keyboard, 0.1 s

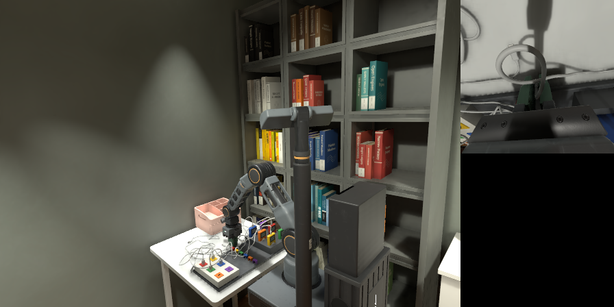R -31 735 1309, 0 100 0, 75 0 66, 11. Base. Camera 762, -1 18 98, 100 6 0

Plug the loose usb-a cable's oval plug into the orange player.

> r10 x10
